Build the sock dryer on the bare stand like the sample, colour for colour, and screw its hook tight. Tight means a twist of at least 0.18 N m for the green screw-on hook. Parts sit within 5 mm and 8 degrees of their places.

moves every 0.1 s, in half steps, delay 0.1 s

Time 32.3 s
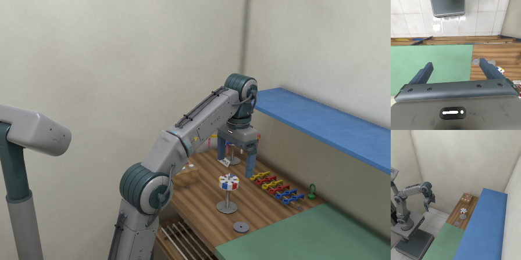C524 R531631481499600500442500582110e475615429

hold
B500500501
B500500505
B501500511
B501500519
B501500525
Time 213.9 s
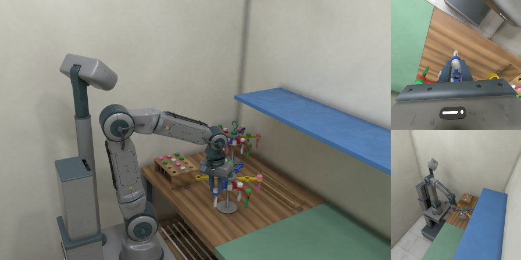C524 R524696551505599510411500545021e442612515

hold
hold
R500492500
R500478500
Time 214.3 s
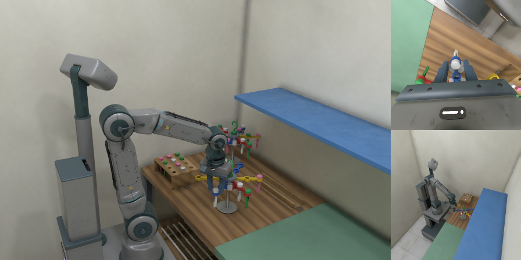C524 R524696551505599510411500545035e442612515

R498466508
R492460520500502500500
R482470547500508500500e489500507
R472492573500512500500
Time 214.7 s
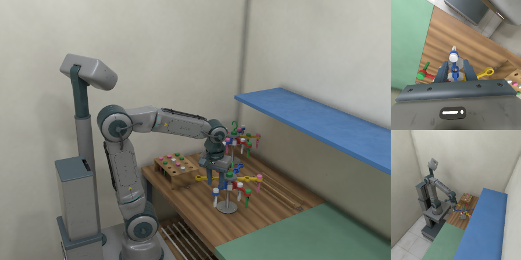C524 R523689553506599510411501546035e440612515

R465508594500514500500
R462516605502516501500
R461516609502516501500
R461516609502516501500
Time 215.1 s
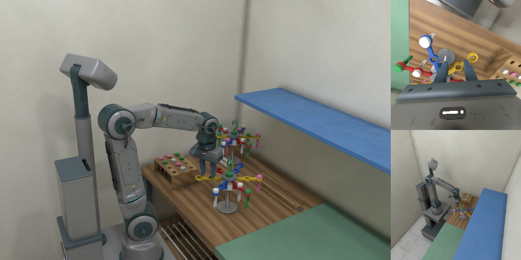C524 R516691572507599509417501555035e441612517

R461514609501516502500
R459514609501518502500
R459516609502518501500
R459516607500518500500
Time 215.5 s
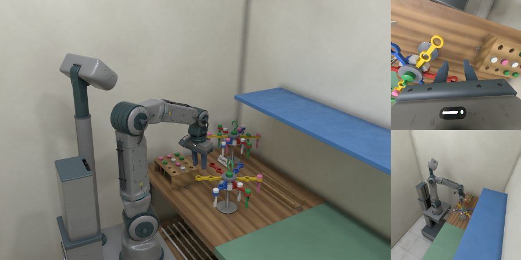C524 R508694595507599508424500565035e451611522

R461514607502516501500
R461516607502516501500
R461516607502518501500
R459516609502518501500
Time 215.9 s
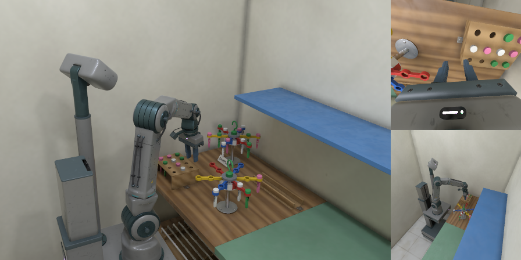C524 R500697616508599507431500573035e466612531

R461514609502518501500
R459514607500516500500
R464522598500516500500
R471532581502514501500
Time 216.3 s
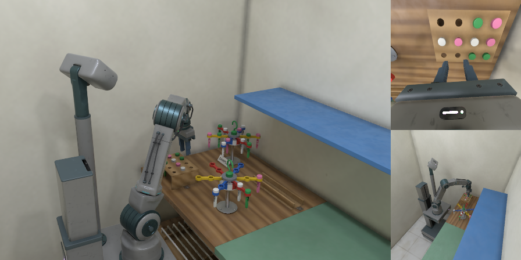C524 R492700638509599505441501580035e480618548

R482534553
R492532527502504501500
R498524508
R500512500
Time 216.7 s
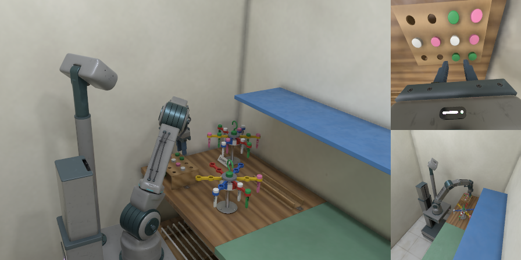C524 R488707648509599505445500584035e483624560

hold
hold
R500500500
R500508500
R500516500
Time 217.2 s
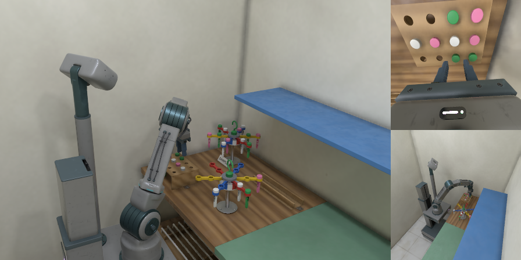C524 R488708648509599506445500584035e483624560

R502526499
R502532499
R500530500
R500520500
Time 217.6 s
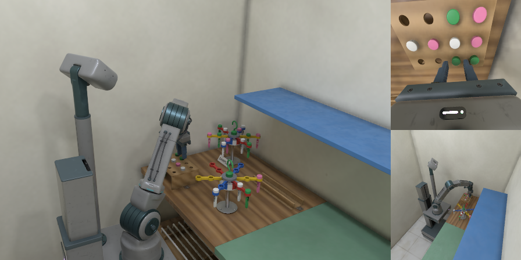C524 R489712648509599506445500584035e484625561

R500510500
hold
hold
R500500500500500500465
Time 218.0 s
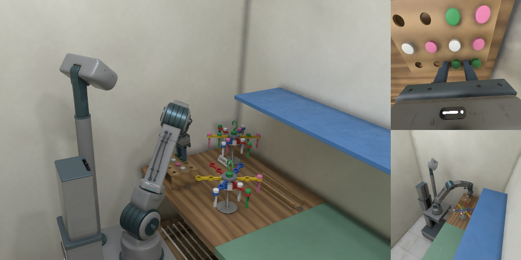C524 R488715648509599506445500584035e485626562

hold
hold
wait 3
R500488500
R500470500
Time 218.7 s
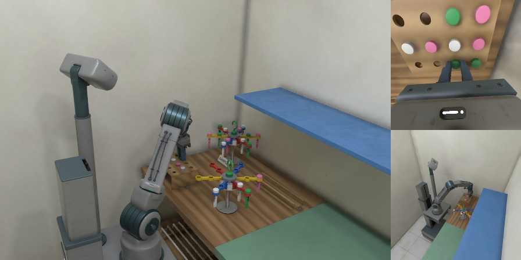C524 R488715648509599506445500584021e485626562

R501442498e496492484
R501418498e494488479
R501402496e490486478
R504398493
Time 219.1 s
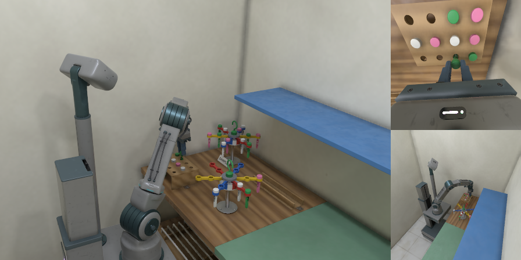C524 R489705648509599506445500584021e484624559

R524410476
R545426455
R563444436
R571456425
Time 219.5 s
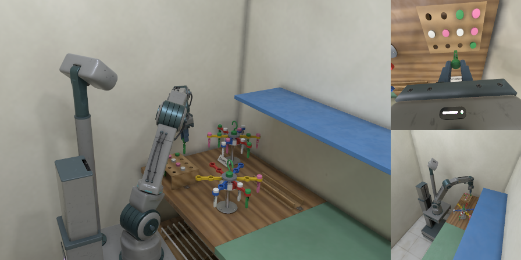C524 R493686644509599506445500584021e481620552

R576466421
R581470420
R581476420
R581480420
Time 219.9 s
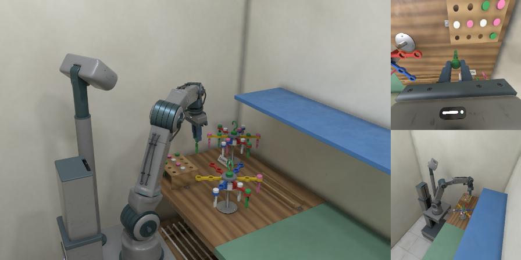C524 R508679628508599506445499584021e478616540

R581484418
R581484418
R581488418498500499500
R581488418
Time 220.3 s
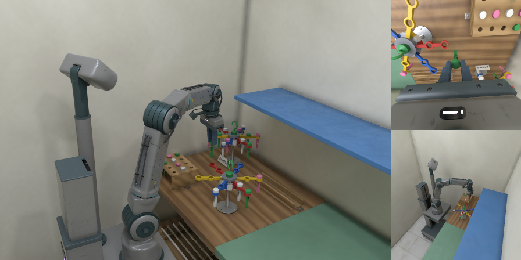C524 R524675611508599506445499584021e474613532

R581492418
R581492418
R581492418
R579494419
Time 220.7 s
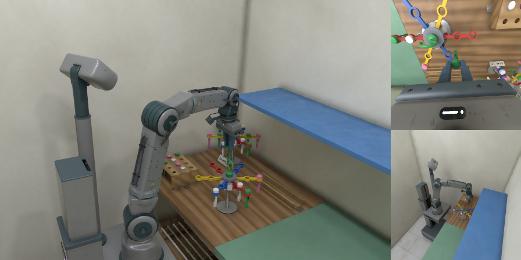C524 R541673595508599506445499584021e474613529

R570500427
R558506440
R536514463
R517522484
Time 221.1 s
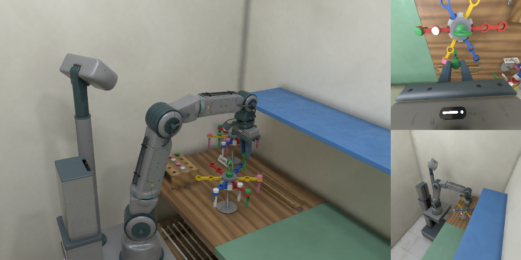C524 R555673580508599506445499584021e478613526

R503516497
hold
R501500498
hold
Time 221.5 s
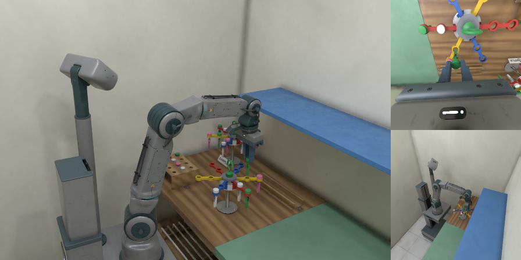C524 R557676578508599506445500584021e479614526

hold
hold
R499508502501500498500
R499518502
R500528500
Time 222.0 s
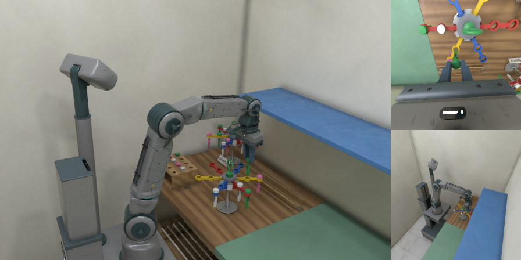C524 R557676578509599506445500584021e478614526

R502536501
R500550500
R500558500
R500560500
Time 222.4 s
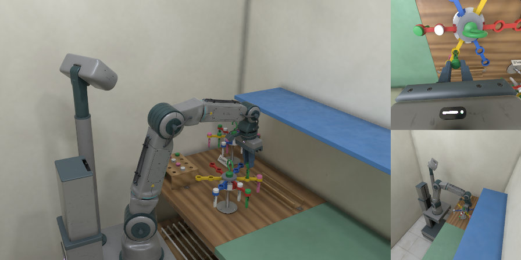C524 R557684578509599506445500584021e479614526

R500554500
R500542500
R500526500
R500512500
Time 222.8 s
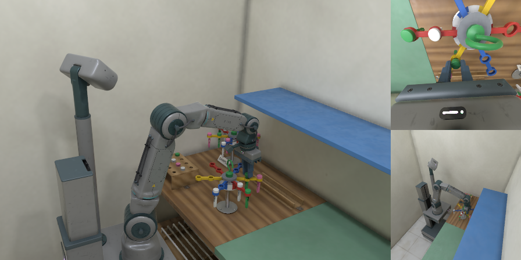C524 R557695578509599506445500584021e481614527

R500504500
hold
hold
R500500500500500500514
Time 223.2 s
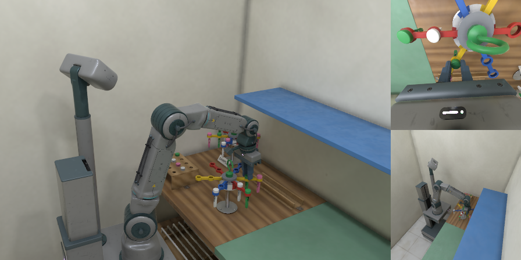C524 R557696578509599506445500584021e481614527

hold
hold
hold
R500492500
R500482500
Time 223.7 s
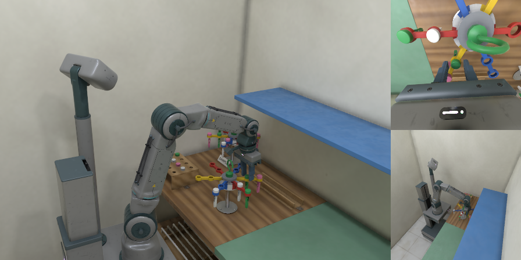C524 R557696578509599506445500584035e481614527

R495462503
R485440508
R468426524
R449426539
